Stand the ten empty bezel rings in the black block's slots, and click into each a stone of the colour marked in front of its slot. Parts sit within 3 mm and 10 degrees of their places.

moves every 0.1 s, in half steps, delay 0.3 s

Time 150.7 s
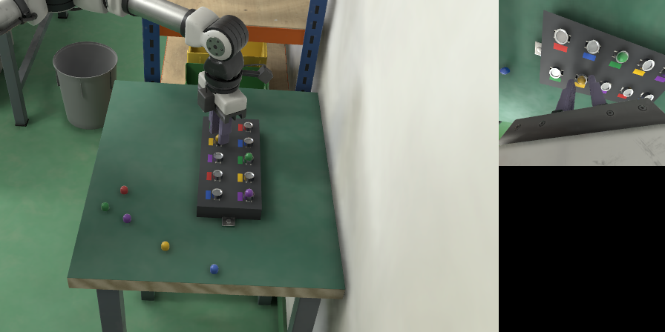C544 R504712494500600500549500413025e422653532

R434500453
R419500445
R411500439
R408500435
R409500437
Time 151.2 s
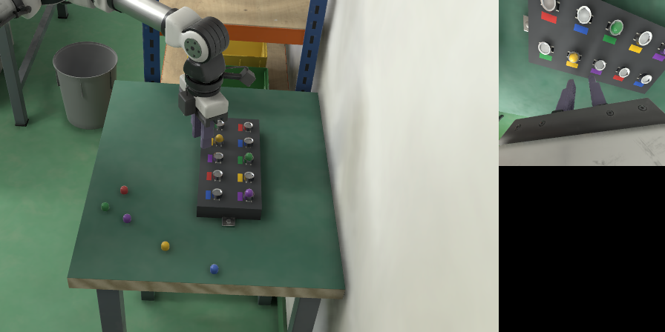C544 R491711485500600500549500413025e415651536

R416500439
R426504447
R442514460
R457522470
R476530481
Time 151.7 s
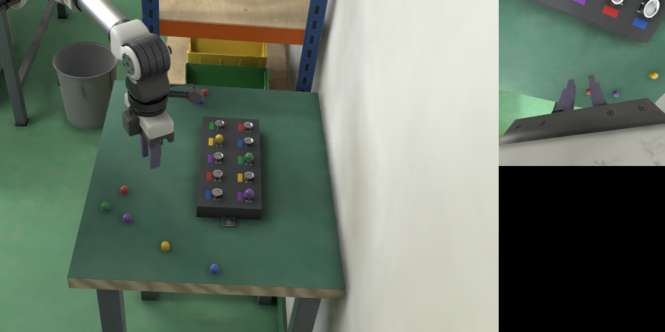C544 R470711470500600500549500413025e411648539

R489532490
R495524497
R498514501
hold
hold
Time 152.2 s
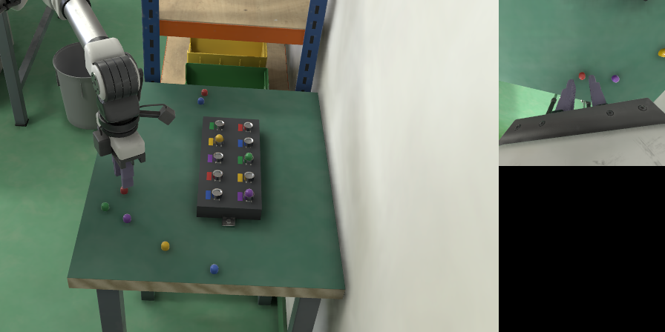C544 R459717463500600500549500413025e411650539

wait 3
R502506499
R502512499
R500516500
R500516500
R500514500
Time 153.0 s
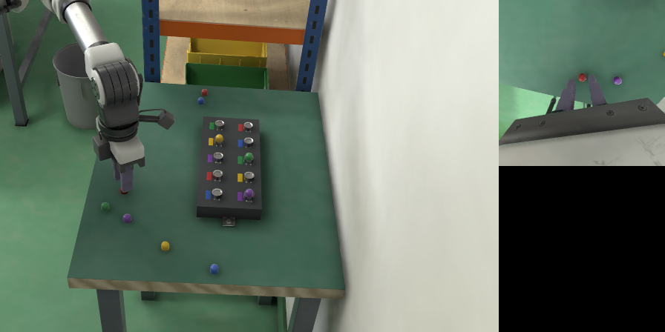C544 R459720463500600500549500413025e411652539

R500510500
hold
hold
hold
R500500500500500500474
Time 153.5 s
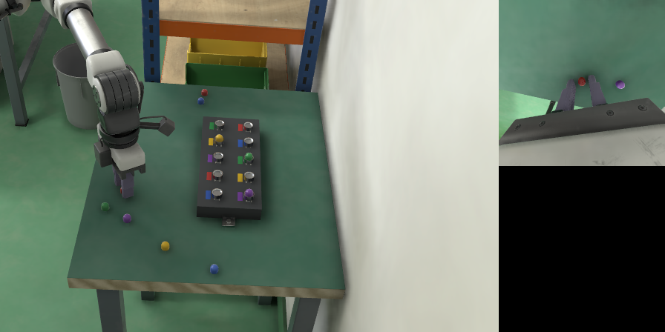C544 R459723463500600500549500413025e412653539

hold
hold
hold
hold
hold
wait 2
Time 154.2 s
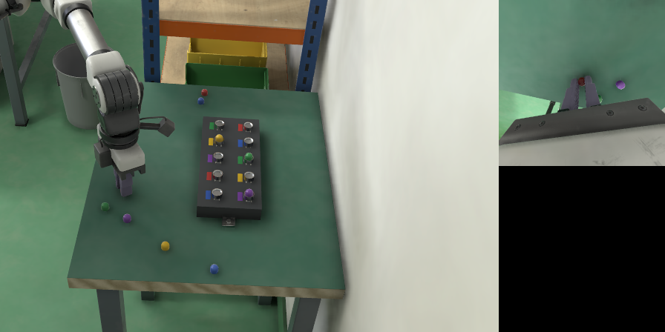C544 R459723463500600500549500413012e412653539

R500496500
R500488500
R502474501
R509462502
R524454504
R543452505
R567464509
R586480512
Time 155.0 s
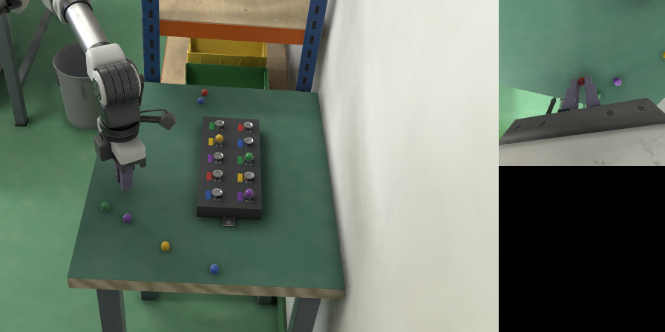C544 R461717464500600500549500413012e411649538

R603492514
R611498514
R607500515
R595502514
R575502511
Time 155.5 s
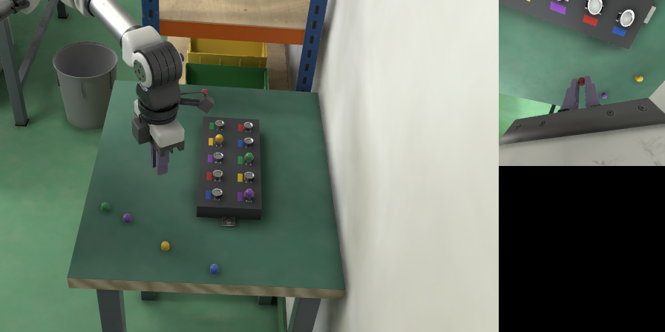C544 R482710466499600500549500413012e423649531

R553502507
R532506504
R515508502
R504508501
hold
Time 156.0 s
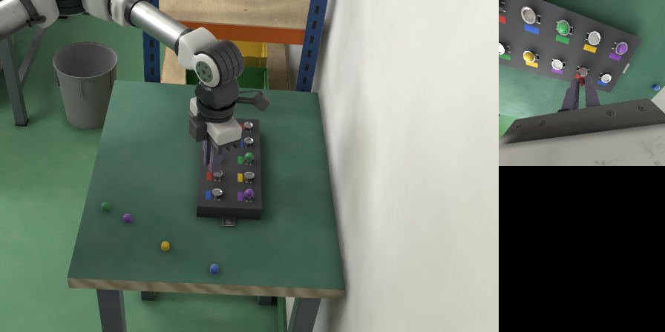C544 R502710469499600500549500413012e431651524

R500502500
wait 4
R500502500
R500506500
R500510500
R500510500
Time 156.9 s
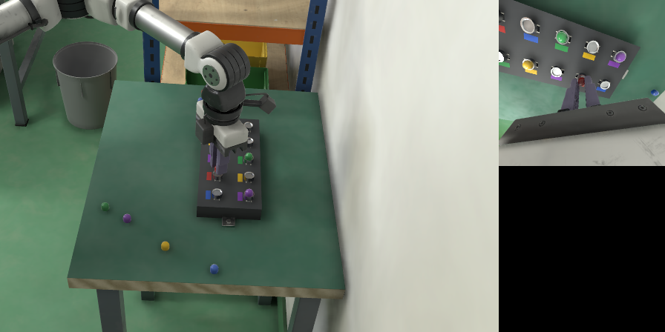C544 R504712469500600500549500413012e432652524

R500510500
R498510501
R500512500
R500512500
R500512500
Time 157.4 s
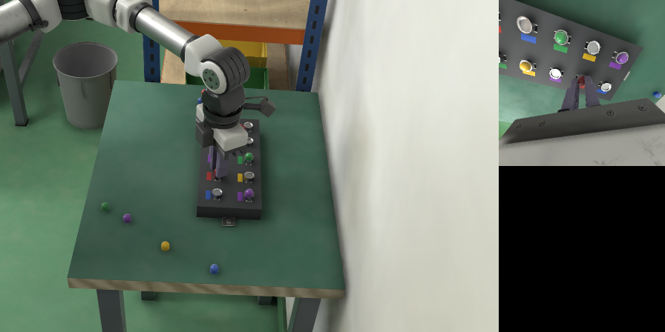C544 R504714469500600500549500413012e432653524

hold
R500508500
R500502500
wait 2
R500502500500500500513
hold
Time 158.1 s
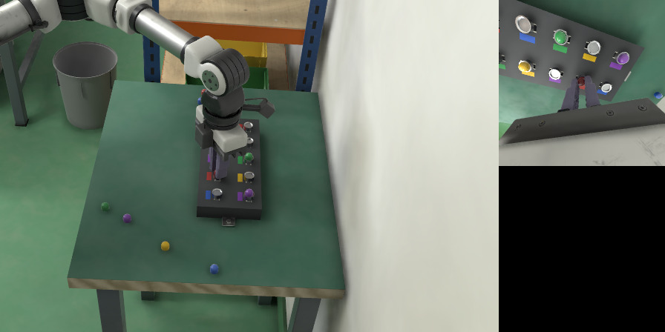C544 R504714469500600500549500413012e432653524

hold
hold
hold
hold
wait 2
R500496500
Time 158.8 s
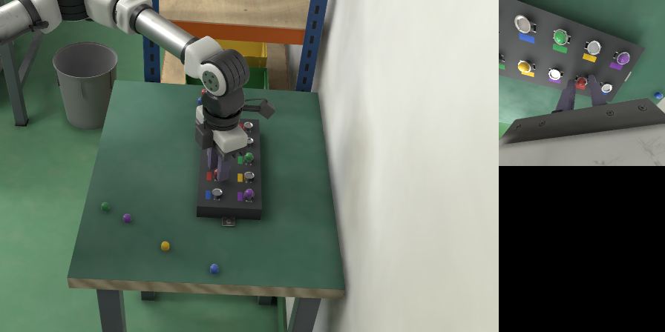C544 R504715469500600500549500413025e432653524

R500492500
R498484499
R496476493
R488476478
R480482462
R468492442
R457498424
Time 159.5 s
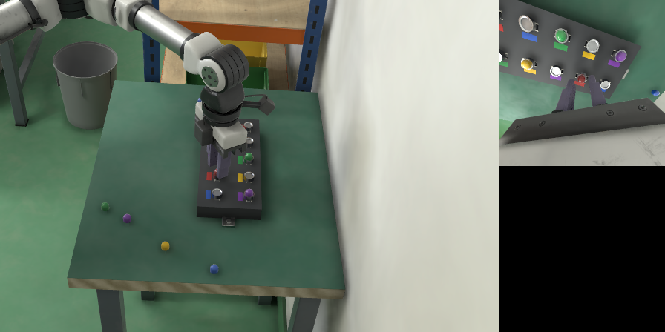C544 R504711468500600500549500413025e432651524

R449500408
R445500401
R448502404
R453506415
R462518435
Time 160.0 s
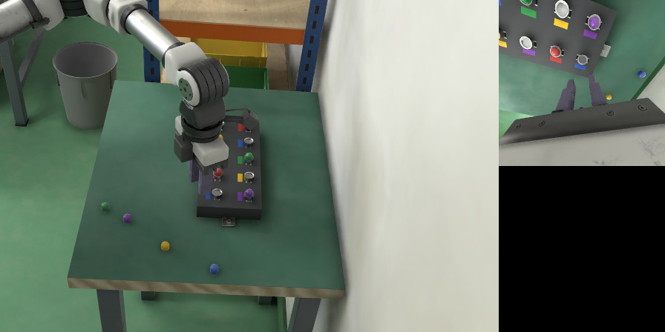C544 R492709449500600500549500413025e436648518

R473530453
R485538473
R493538487
R497526495
R500516500
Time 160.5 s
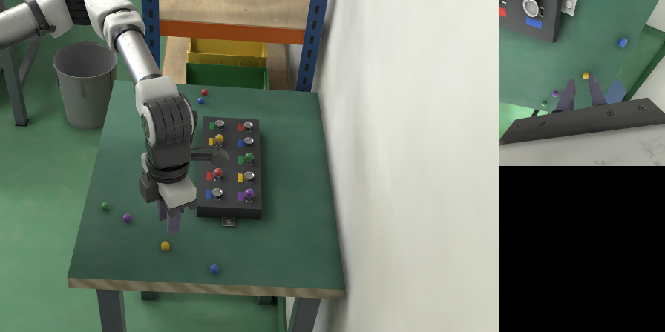C544 R482714431500600500549500413025e442649511

hold
hold
hold
hold
hold
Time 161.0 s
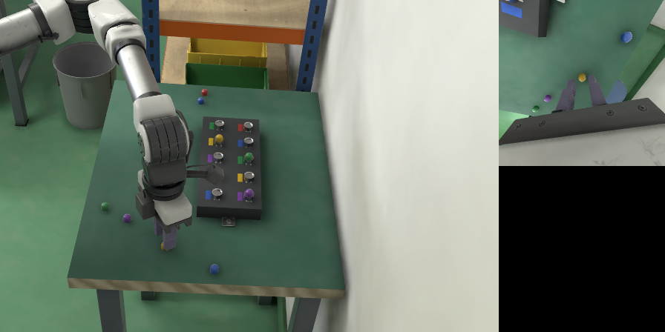C544 R481719430500600500549500413025e442651511

R500506500
R500510500
R499516498
R500516500
R500514500
R500510500
R500506500
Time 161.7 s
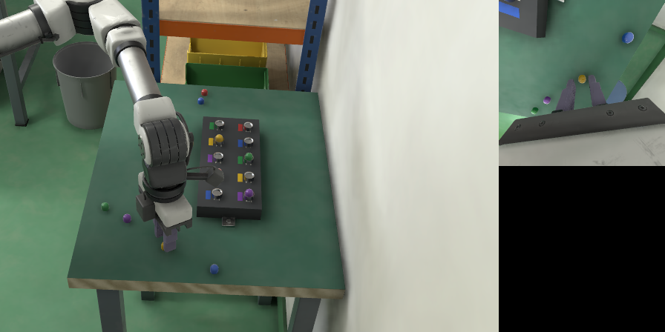C544 R482721430500600500549500413025e443652511

hold
hold
R500500500502500499474
hold
R500500500500500500500
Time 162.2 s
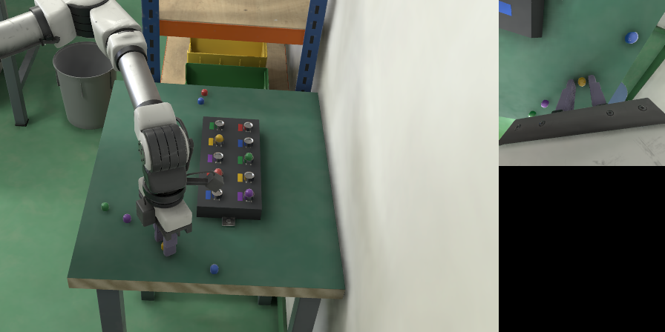C544 R482723430500600500549500413025e443654511

hold
hold
hold
hold
hold
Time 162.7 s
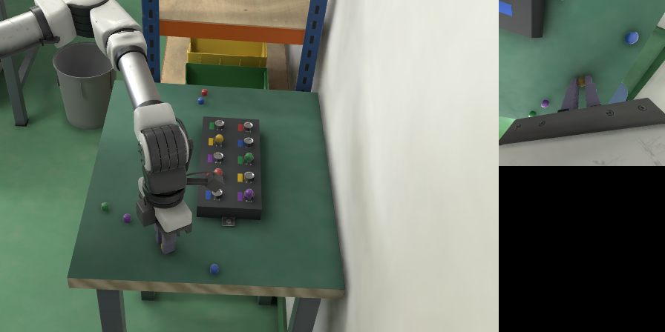C544 R482723430500600500549500413012e443653511

R500496500
R500488500
R502474501
R506460507
R515452517
R528454528
R543466545
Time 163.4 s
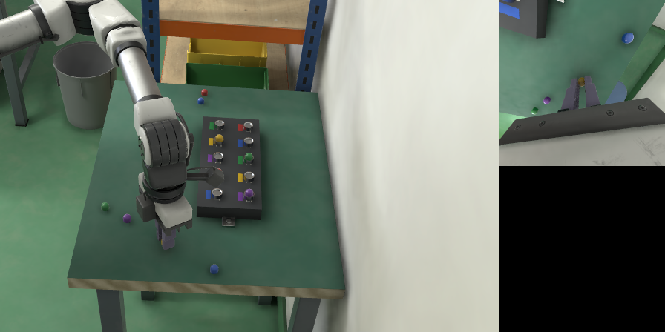C544 R482718431500600500549500413012e442651511

R557480559
R566492571
R572498578
R575500581
R575500580
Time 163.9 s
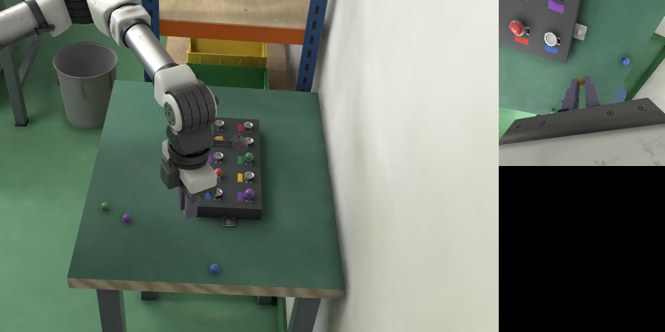C544 R495710443499600500549500413012e439649515

R571502572
R562502564
R549500551
R534500536
R520504520
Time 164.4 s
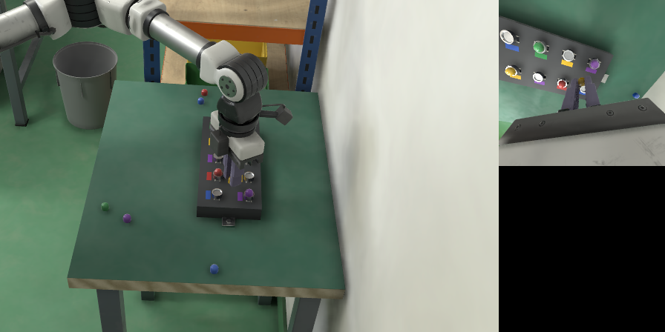C544 R514710463499600500549500413012e440652515

R509508510
R503508503
hold
hold
hold
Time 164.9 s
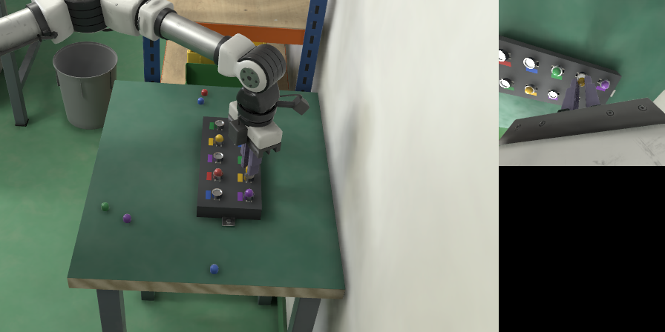C544 R519711469500600500549500413012e441653514

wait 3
R500504500
R502508499
R502510499
R500510500
R500510500
R500510500
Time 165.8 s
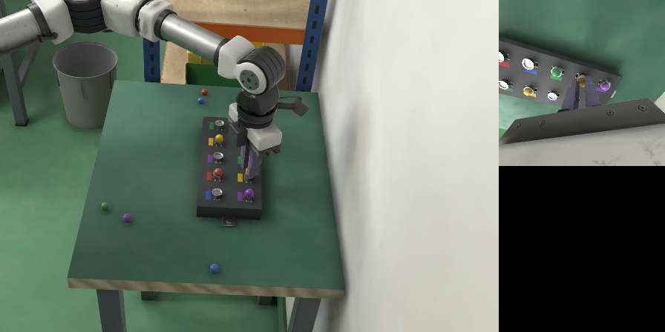C544 R519712469500600500549500413012e441653514

R500510500
R500512500
R500512500
hold
R500506500
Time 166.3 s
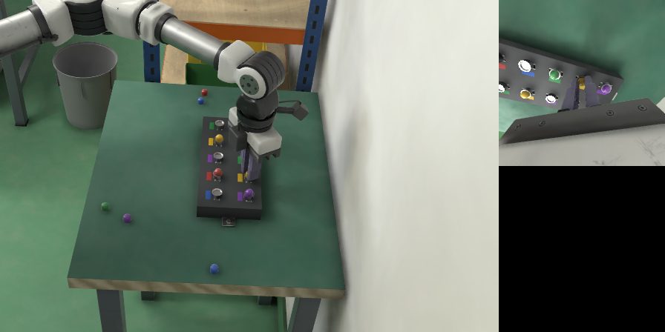C544 R519714469500600500549500413012e441654514

R500502500
hold
R500500500
hold
hold
R500500500500500500513
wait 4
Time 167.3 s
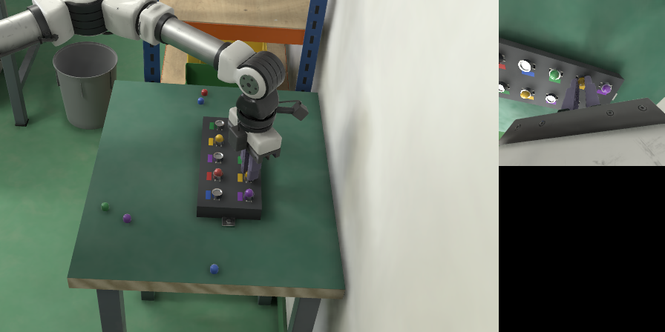C544 R519714469500600500549500413012e441654514

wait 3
R500498500
R500494500
R499484498
R498476492
R494476479
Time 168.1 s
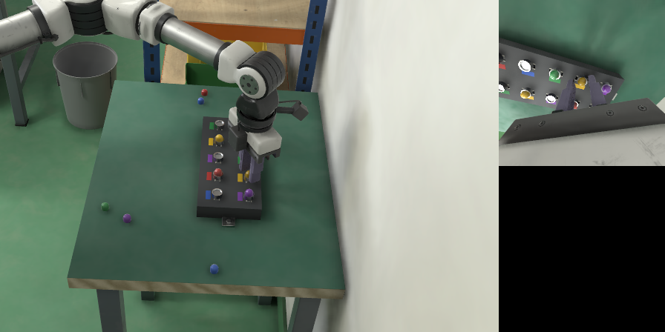C544 R519714469500600500549500413025e441654514

R490484461
R482492441
R476496424
R472498408
R472500400
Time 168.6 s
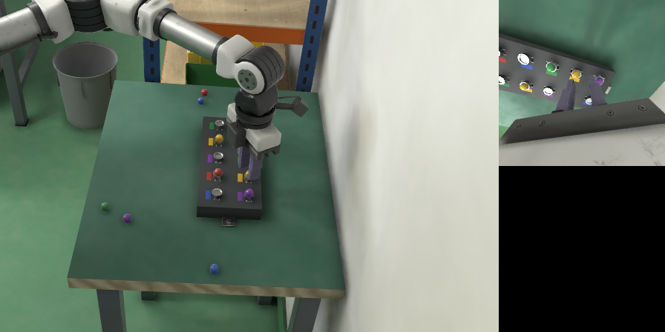C544 R518709464500600500549500413025e441652513

R471502396
R469502397
R471502404
R476506415
R480518433
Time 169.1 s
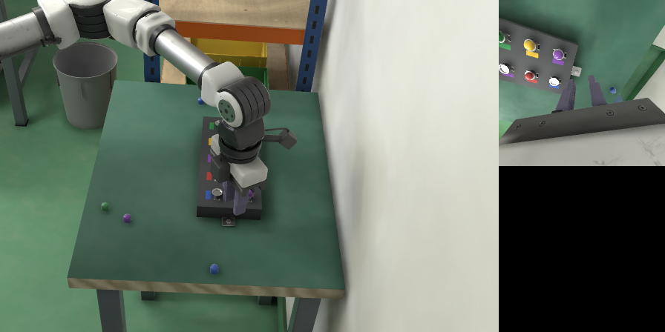C544 R510709437500600501549500413025e448650501

R485532452
R493538473
R497536488
R499526496
R500516500
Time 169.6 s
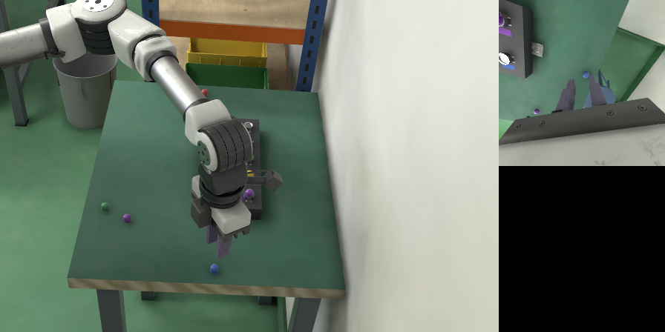C544 R504713420500600501549501413025e452651493

R500506500
hold
hold
hold
hold
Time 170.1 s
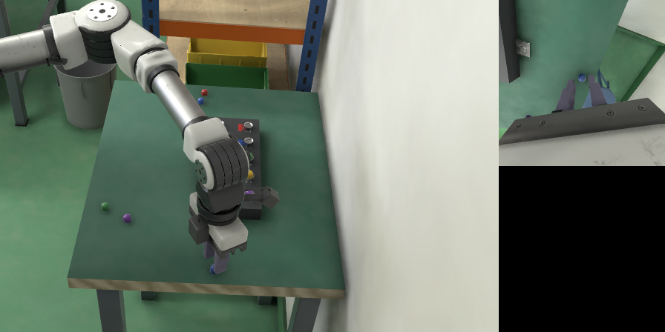C544 R504719418500600500549500413025e453654493

R500506500
R500512500
R500516500
R500516500
R500514500
R500510500
hold
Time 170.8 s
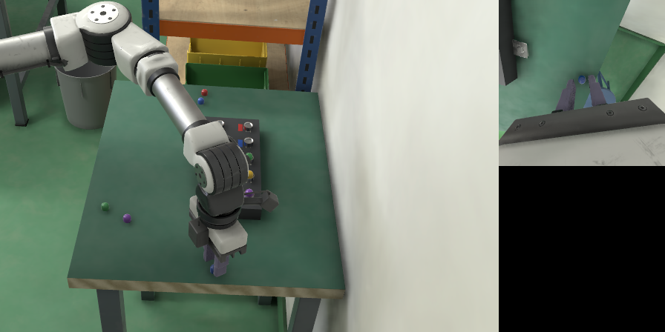C544 R504721418500600500549500413025e453655493

hold
hold
R500500500500500500474
hold
hold
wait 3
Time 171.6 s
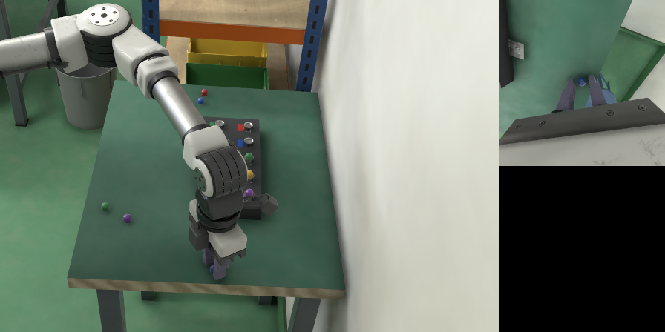C544 R504723418500600500549500413025e453656493

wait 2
R500496500
R500490500
R499474502
R500460508
R499452521
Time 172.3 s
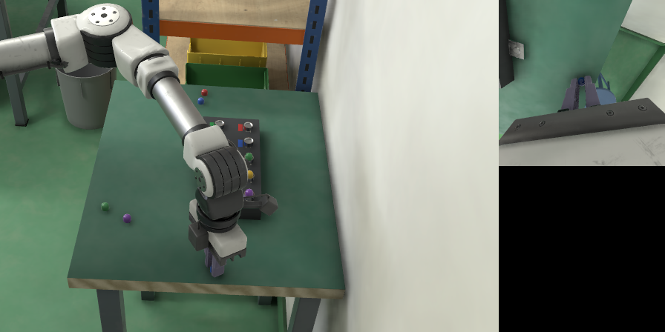C544 R504723418500600500549500413012e453656493

R499452535
R501464558
R501478574
R501492589
R500498595
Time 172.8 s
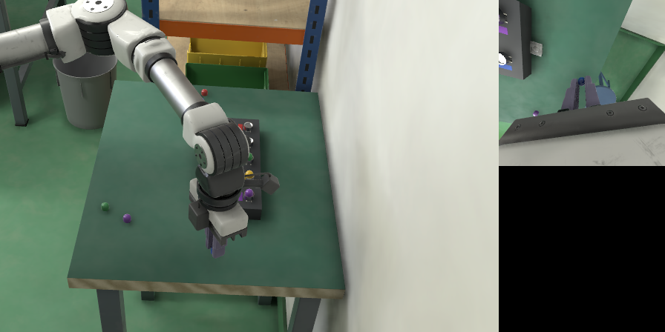C544 R503712424500600500549500413012e450650498

R500500593
R499500583
R500502564
R500502546
R501506527
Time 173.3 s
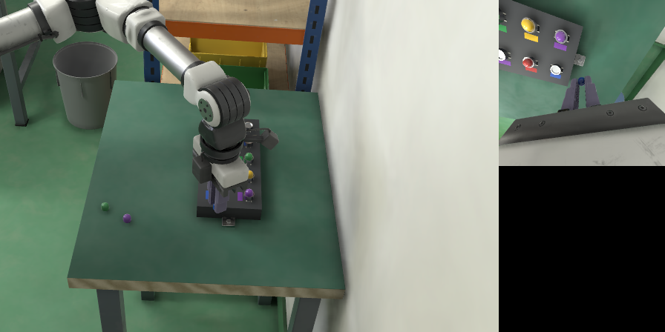C544 R504710445500600500549500413012e442650511

R501508512
hold
R500504500
hold
hold
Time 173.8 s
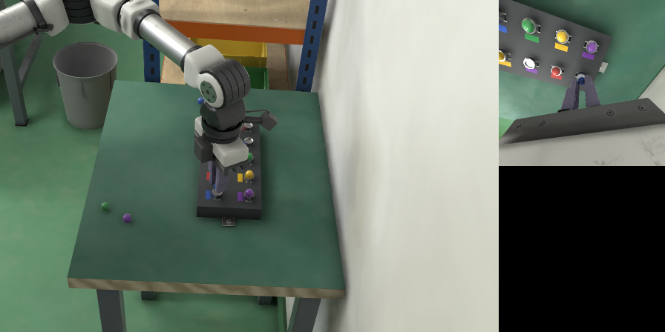C544 R504711456500600500549500413012e437651517

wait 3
R500502500
R500506500
R498510501
R500510500
R501510502
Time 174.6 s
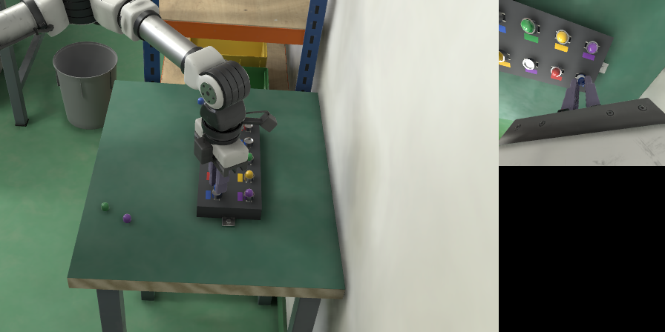C544 R504712456500600500549500413012e438651517

R500510500
R500512500
R500512500
R500512500
hold
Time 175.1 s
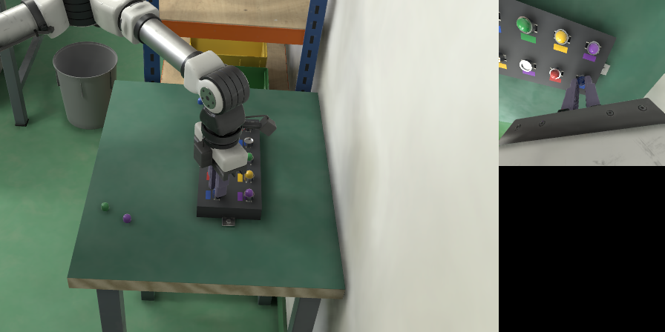C544 R504714456500600500549500413012e438652518

R500506500
R500502500
hold
R500500500
hold
hold
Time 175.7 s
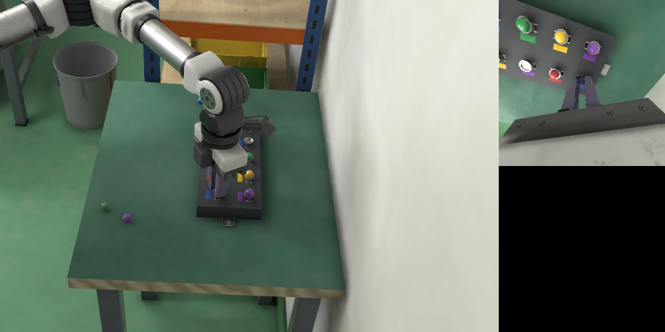C544 R504714457500600500549500413012e438652518

R500500500500500500513
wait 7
R500498500
R500496500
R498490499
R493484498
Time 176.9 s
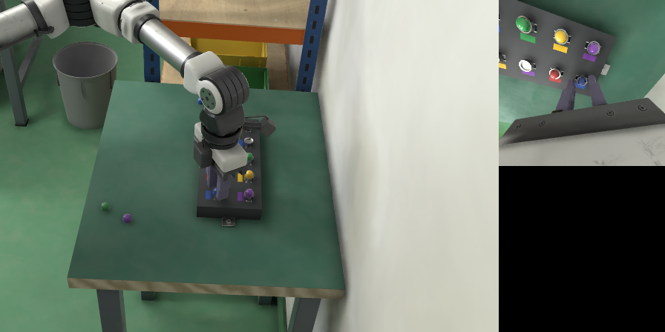C544 R504714457500600500549500413025e437652518

R478486493
R462492489
R440496483
R422498477
R406500473
